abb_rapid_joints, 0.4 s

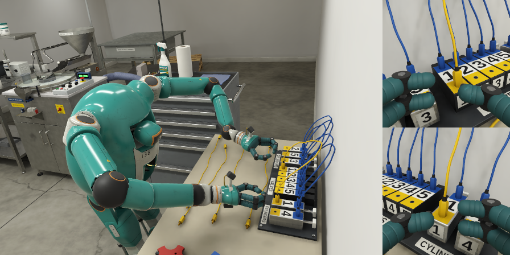R joints 80 59 -95 103 143 42 28, 632 -111 91, 88 45 -15, 47 -87 16, 23, tips 0 -21 129, 12 19 131, -12 19 131. L joints 73 64 -88 105 143 42 23, 628 158 90, 91 -38 -14, -40 -90 -18, 23, tips 0 21 130, 12 -19 131, -12 -19 130. Torso joints 468. Base. Camera 763 -923 737, -38 82 -43, 92 37 -10
T_ROB_R: MoveAbsJ [80.1,58.6,-95.4,102.7,143.2,42.0,27.9], vmax, fine, tool0;
T_ROB_R: g_MoveTo 22.7;
T_ROB_R: Set_thumb [0.0,-20.7,129.3];
T_ROB_R: Set_index [11.5,19.2,130.9];
T_ROB_R: Set_middle [-11.5,19.1,130.9];
T_ROB_L: MoveAbsJ [73.0,63.5,-88.3,105.1,143.4,41.7,22.7], vmax, fine, tool0;
T_ROB_L: g_MoveTo 22.6;
T_ROB_L: Set_thumb [0.0,20.6,129.6];
T_ROB_L: Set_index [11.5,-19.0,130.6];
T_ROB_L: Set_middle [-11.5,-19.2,130.5];
Set_torso [468.0];
Set_base [0.0,0.0,0.0];

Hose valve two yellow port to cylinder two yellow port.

T_ROB_R: MoveAbsJ [83.8,69.5,-91.7,99.2,125.0,5.1,33.3], vmax, fine, tool0;
T_ROB_R: g_MoveTo 22.5;
T_ROB_R: Set_thumb [0.0,-20.8,129.5];
T_ROB_R: Set_index [11.5,19.8,130.4];
T_ROB_R: Set_middle [-11.5,18.9,130.7];
T_ROB_L: MoveAbsJ [78.7,80.9,-90.9,103.5,133.2,10.9,20.8], vmax, fine, tool0;
T_ROB_L: g_MoveTo 22.7;
T_ROB_L: Set_thumb [0.0,21.1,129.6];
T_ROB_L: Set_index [11.5,-18.9,130.7];
T_ROB_L: Set_middle [-11.5,-19.7,130.4];
Set_base [0.0,-0.2,0.0];
